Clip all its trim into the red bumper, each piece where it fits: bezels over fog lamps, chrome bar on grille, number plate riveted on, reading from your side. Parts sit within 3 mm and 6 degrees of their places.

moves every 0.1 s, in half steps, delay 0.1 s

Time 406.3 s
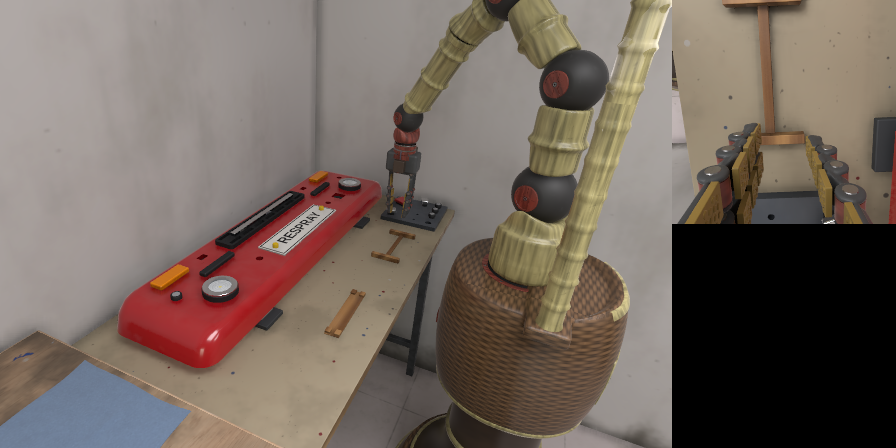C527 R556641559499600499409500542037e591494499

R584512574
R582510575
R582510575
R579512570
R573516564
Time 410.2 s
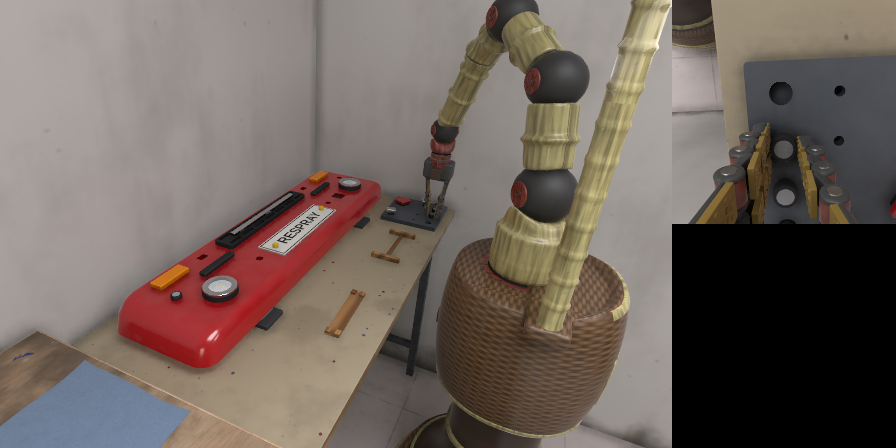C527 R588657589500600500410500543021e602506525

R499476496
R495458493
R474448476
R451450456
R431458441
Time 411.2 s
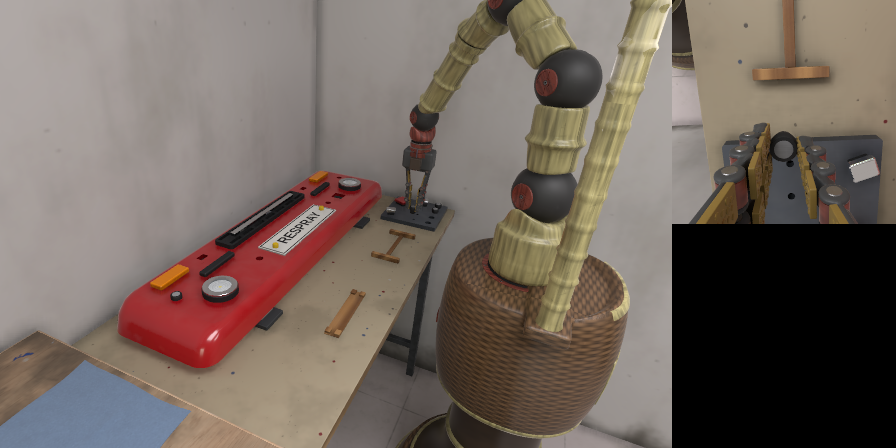C527 R564642568500600501410500543021e593495503

R418478430498498501500
R418478430
R417478431
R417476431
R418476430
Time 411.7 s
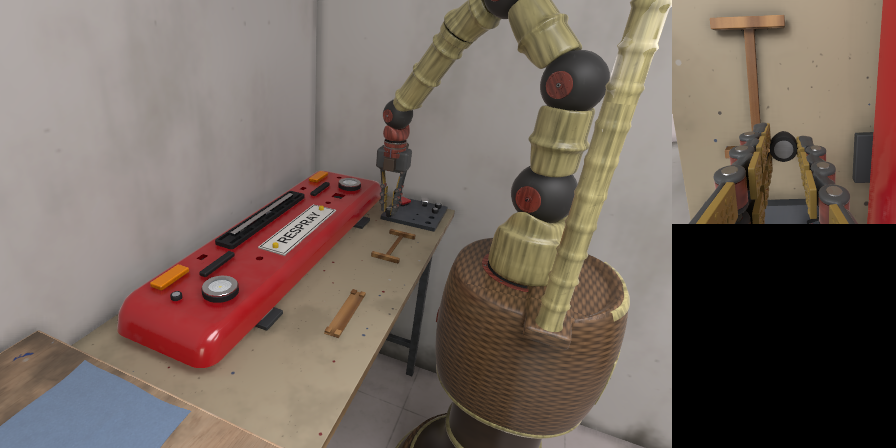C527 R544637552501600501409500542021e589492495

R418478430
R417478431
R417478431
R417476431
R417478431
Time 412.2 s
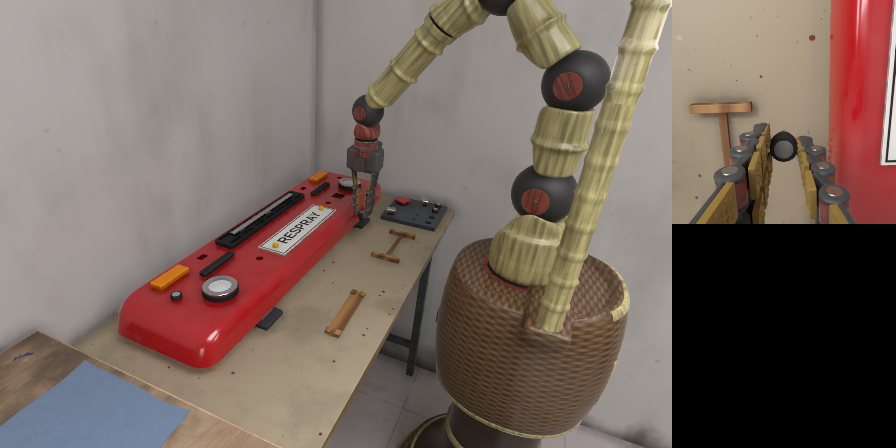C527 R520631532501600501409500542021e581491486

R418480430
R417482431
R418484433
R417488431
R417490431
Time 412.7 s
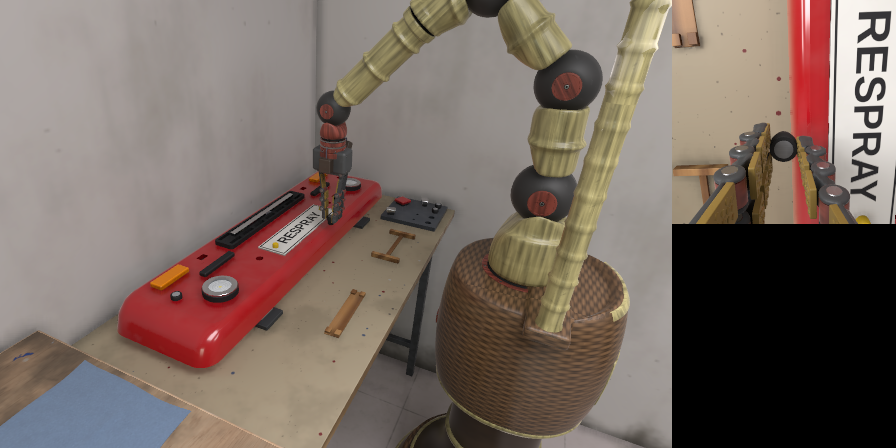C527 R498627513501600501409500542021e572492480

R415488432
R418488433
R418490433
R418494433
R419498434
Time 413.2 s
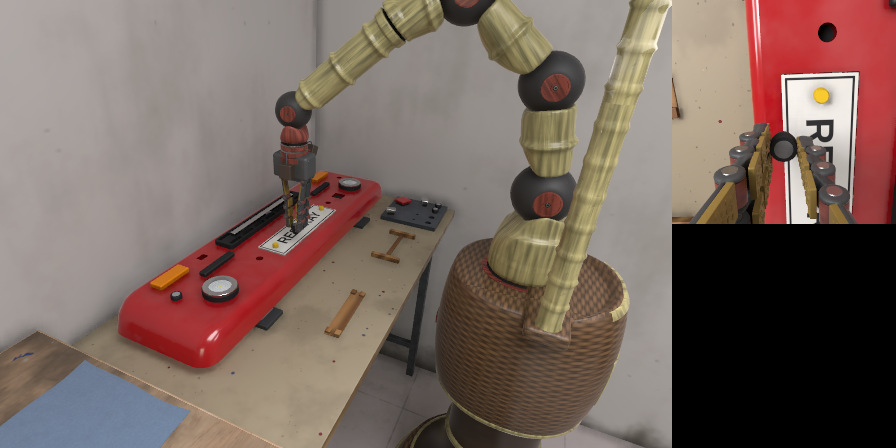C527 R478625497501600501409500542021e561496476

R427512439
R438522448
R460532467
R483532485
R498522497
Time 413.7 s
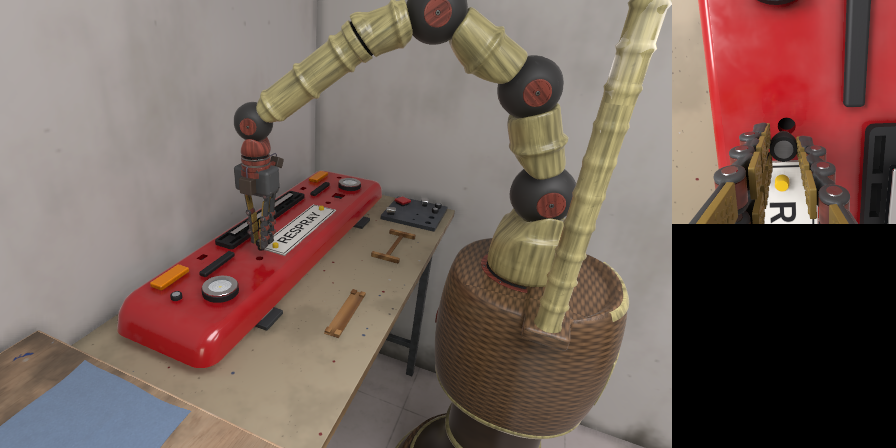C527 R459630482501600501409500542021e548504471

hold
hold
hold
hold
hold
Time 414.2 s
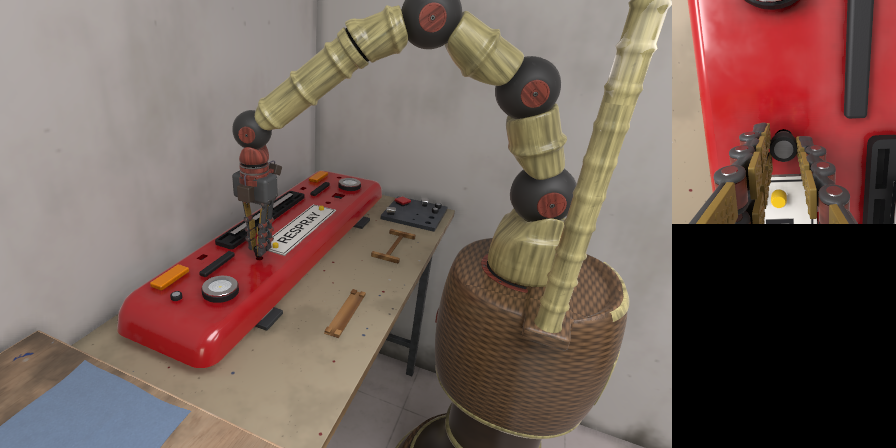C527 R459633481500600500409500542021e546505471

R504496502
R505496504
hold
hold
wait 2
R504500502499500503500
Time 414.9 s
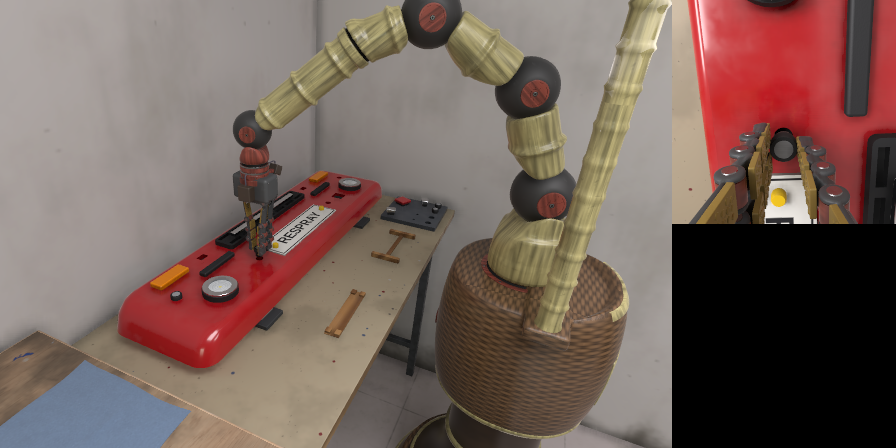C527 R459633481500600500409500542021e546505471

R504504502
R504506502
R503508501
R503508501
R503508501
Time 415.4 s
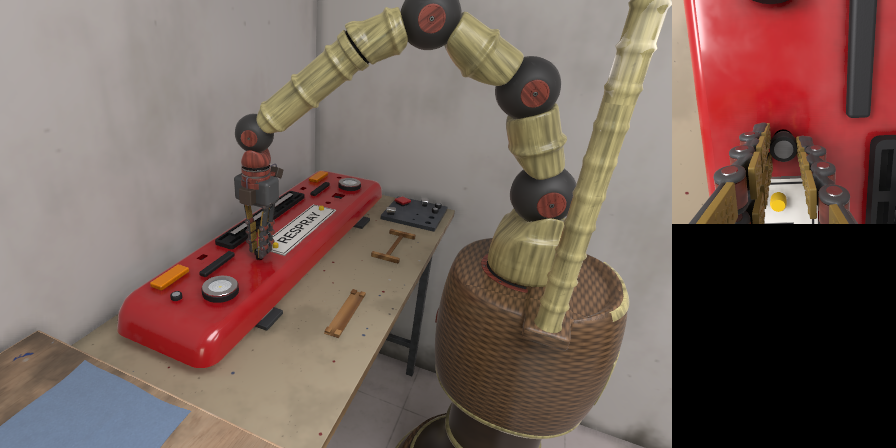C527 R459635482499600500409499542021e546506471

R503508501
R503508501
R503508501
R503508501
R503508501
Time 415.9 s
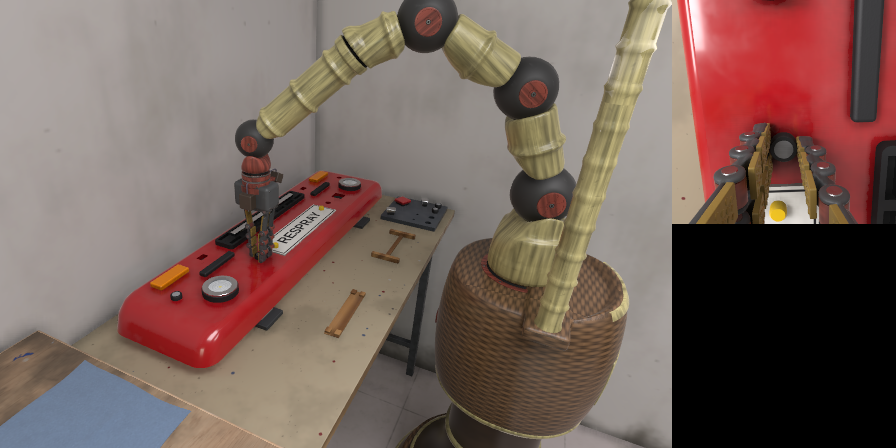C527 R459638481499600500409499542021e545507471

R503512501
R504518502
R504522502
R504528502
R503532501
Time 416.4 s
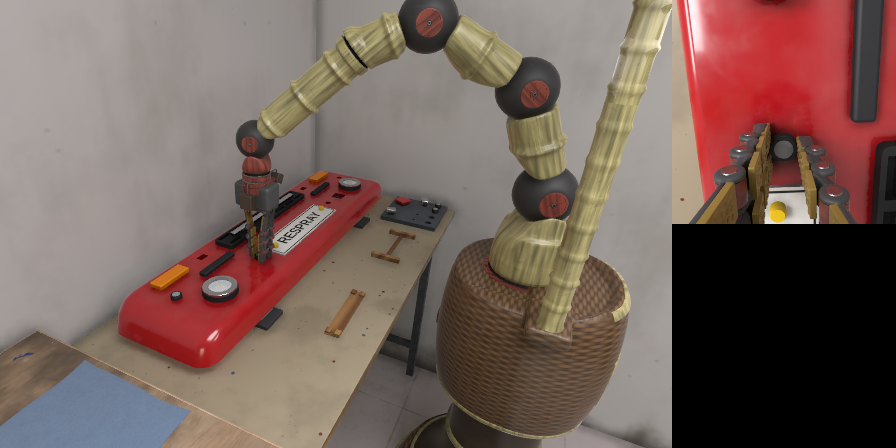C527 R459638481498600500409498542021e544508471

R499498503500500500500
R501498502
hold
hold
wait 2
R504492502
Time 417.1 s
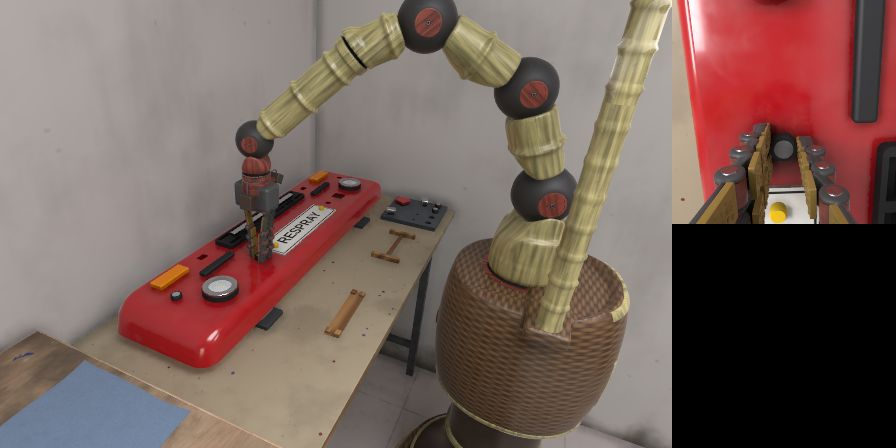C527 R459638481499600500409499542021e545507471

R504490502
R504488502
hold
hold
R506494501
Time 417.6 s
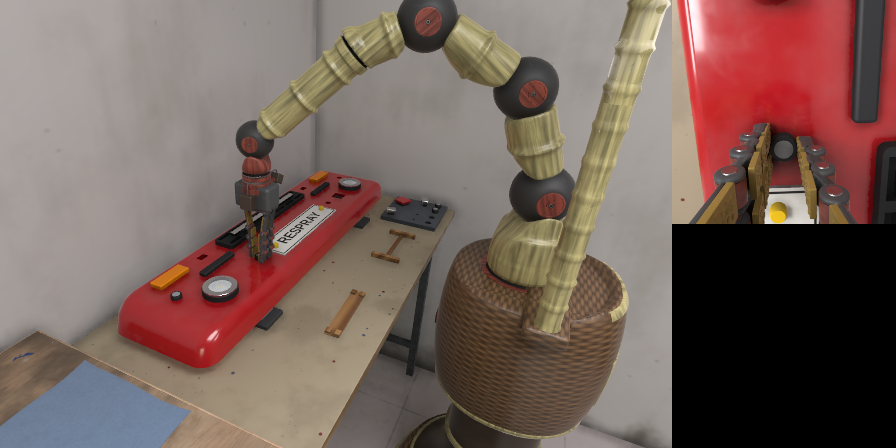C527 R459638481498600500409499542021e545507471

hold
hold
hold
R503496501
hold
hold
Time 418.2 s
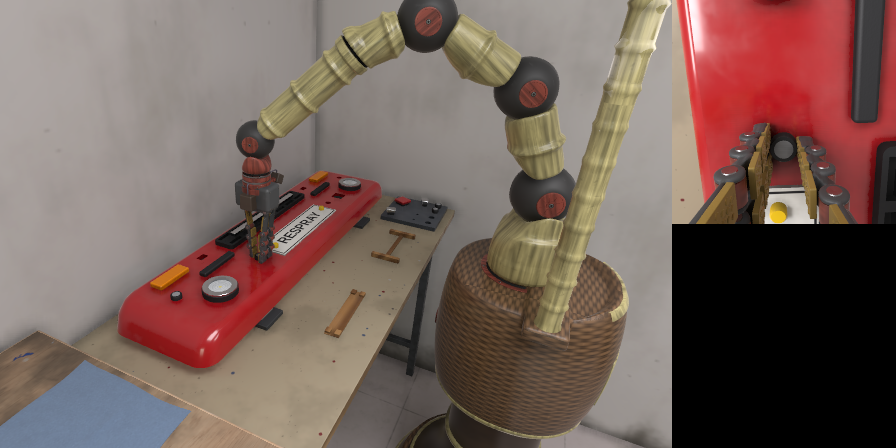C527 R459638481498600500409498542021e545507471

hold
hold
hold
hold
hold
R503496501500500500516
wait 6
